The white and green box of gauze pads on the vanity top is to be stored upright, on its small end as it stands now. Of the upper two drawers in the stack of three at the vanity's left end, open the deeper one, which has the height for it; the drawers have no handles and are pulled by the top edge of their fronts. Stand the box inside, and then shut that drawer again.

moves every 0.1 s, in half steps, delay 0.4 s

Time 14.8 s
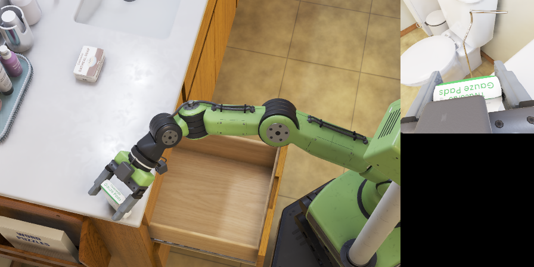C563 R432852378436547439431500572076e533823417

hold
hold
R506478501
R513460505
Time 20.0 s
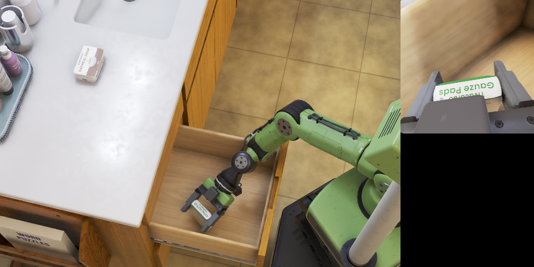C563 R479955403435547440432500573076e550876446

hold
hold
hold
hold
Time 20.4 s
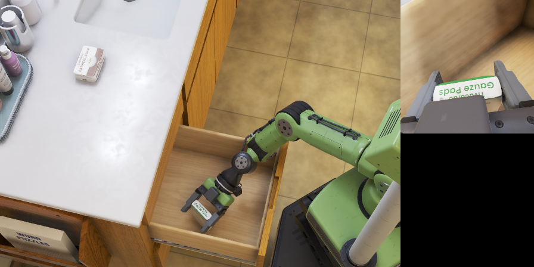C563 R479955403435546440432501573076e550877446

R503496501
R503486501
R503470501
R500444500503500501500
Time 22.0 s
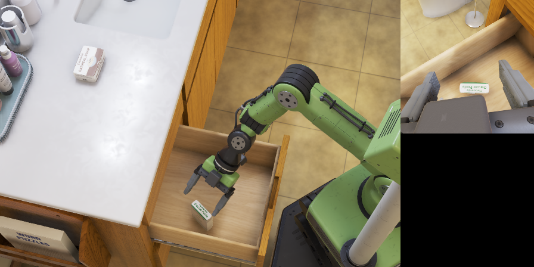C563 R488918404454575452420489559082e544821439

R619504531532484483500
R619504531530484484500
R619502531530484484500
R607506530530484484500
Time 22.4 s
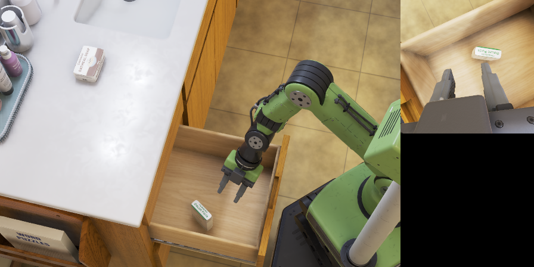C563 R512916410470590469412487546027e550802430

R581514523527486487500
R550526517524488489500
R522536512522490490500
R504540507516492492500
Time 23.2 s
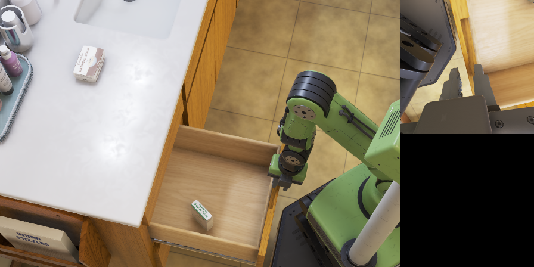C563 R542924419491600500403491524021e547800419

hold
hold
R491500501
R479500505501500502500
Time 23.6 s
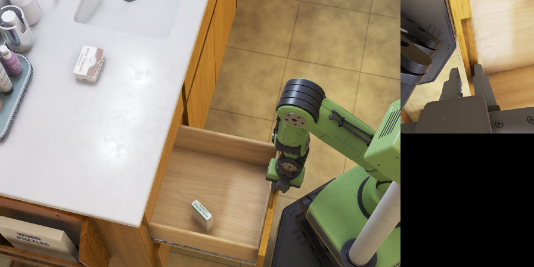C563 R542927419492600502403492523021e544804419

R466500506503500508500
R455500508503500515500
R435502515505500525500
R425502517506500530500
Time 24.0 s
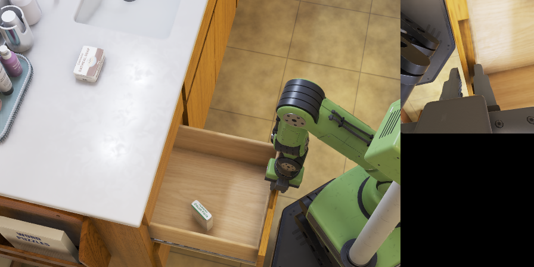C563 R539928419491600502403491523022e544804419

R414500519509500535500
R410500520510500537500
R405498520508500538500
R408498521508500538500
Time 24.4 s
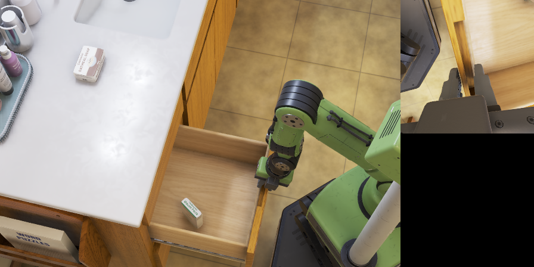C563 R530928422480598505405479523022e543805419

R408498521508500538500
R410498520507500536500
R410496520508500538500
R412496520508500538500
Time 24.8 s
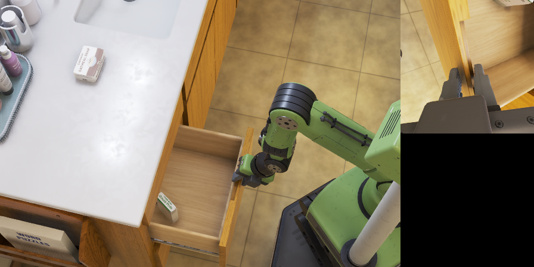C563 R511928426456589511413454520022e540810421

R414496519507500536500
R414498519506500534500
R420498517506500523500
R429500516502500511495
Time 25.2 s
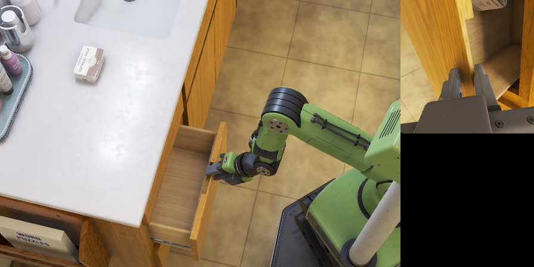C563 R489928431431571517431429516024e536822424

R447500511
R462500508
R479500505
R488502503
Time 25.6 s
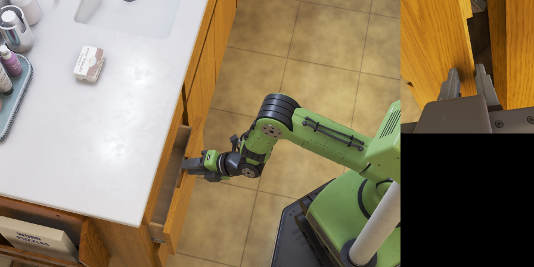C563 R473928435421558519444418513026e534830425

R494502502
R498502501500500500506
R500502500
R500502500
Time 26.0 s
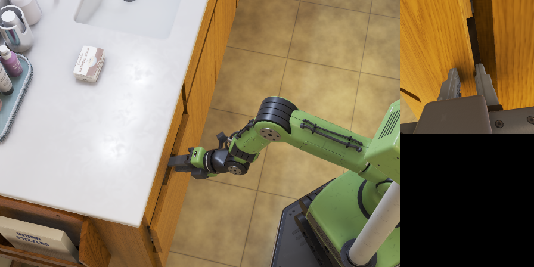C563 R465928437420557519444418513025e533832424

R500502500
R503502501
R504502499
R503502501
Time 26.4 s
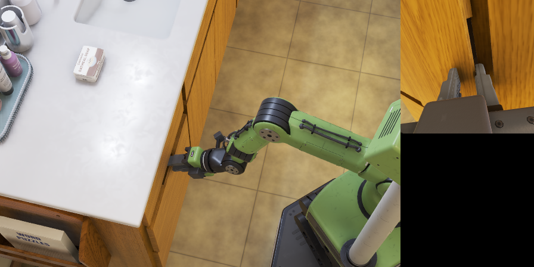C563 R463928437420557519444418513025e533833424

R500502500
R500502500
R500502500
R500502500500500500500
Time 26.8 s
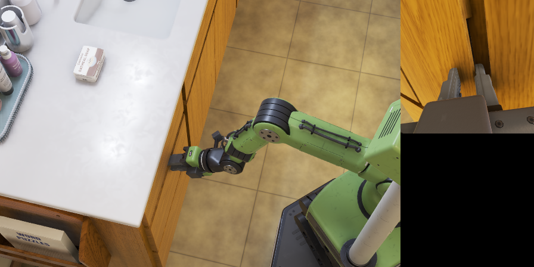C563 R462927438420557519445418513025e533833424

hold
hold
R502496499
R504490499
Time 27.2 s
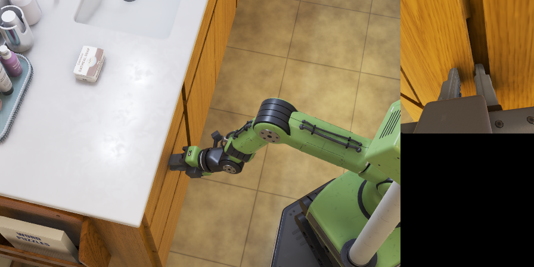C563 R462927438420557519445418513024e533833424

R511482498
R519476497
R530474494
R536472493500500500516
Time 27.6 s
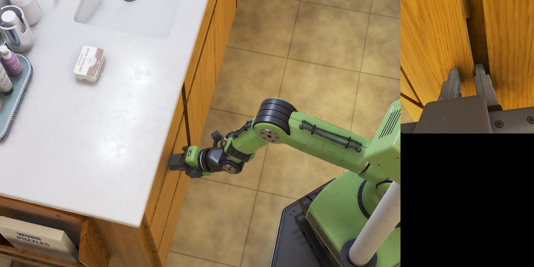C563 R462927438420557519444418513024e533833424

R542470491
R547468490500500500540
R554462488500500500540
R563456486500500500540
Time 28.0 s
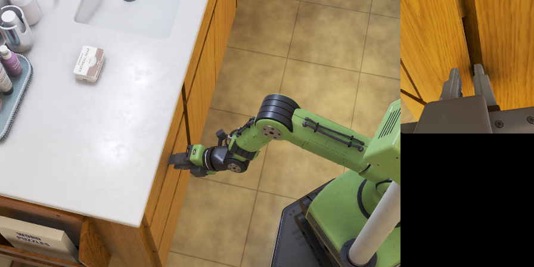C563 R467922437420557519444418513021e534826424

R568456486500500500540
R562458485500500500540
R547468488
R533478492
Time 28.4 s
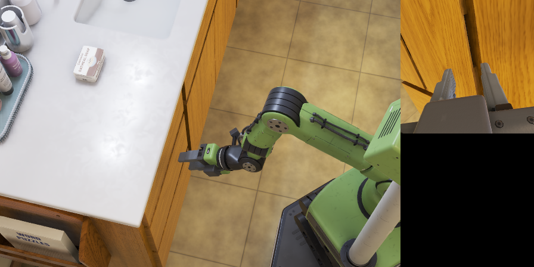C563 R478915434420557519444418513054e538817424

R518488498
R506494498
hold
hold
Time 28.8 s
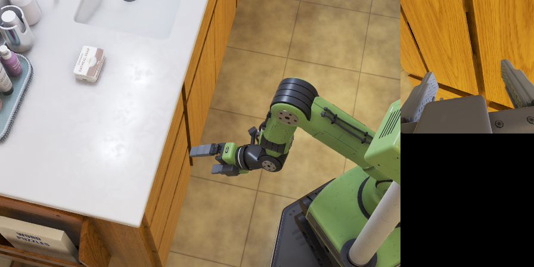C563 R488909432420557519444418513094e541811424

hold
hold
hold
hold
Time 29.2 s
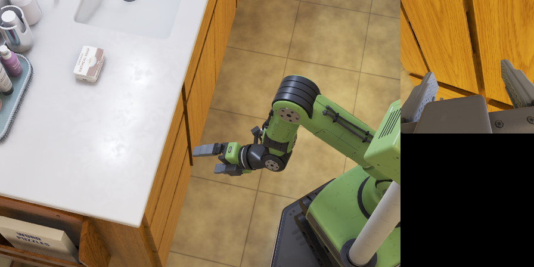C563 R489908431420557519444418513094e542810425

hold
hold
hold
hold
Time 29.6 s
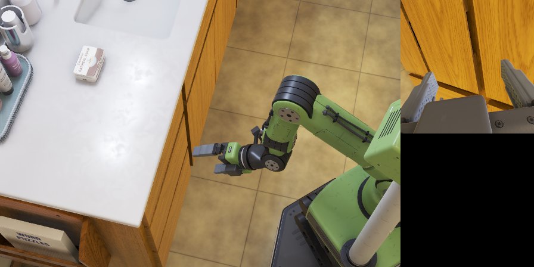C563 R489908431420557519444418513094e542810425

hold
hold
hold
hold
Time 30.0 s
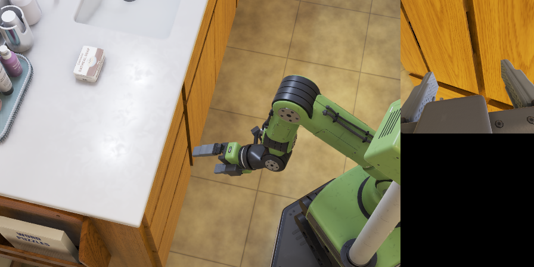C563 R489908431420557519444418513094e542810425

hold
hold
hold
hold
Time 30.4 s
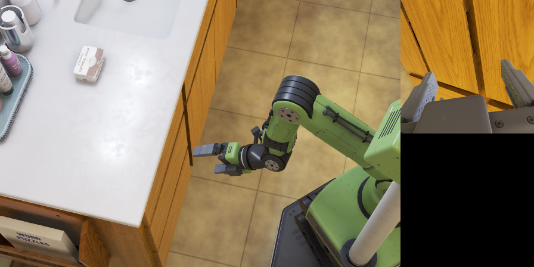C563 R489908431420557519444418513094e542810425

hold
hold
hold
hold
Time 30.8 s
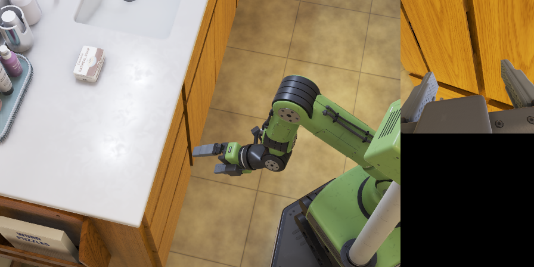C563 R489908431420557519444418513094e542810425

done
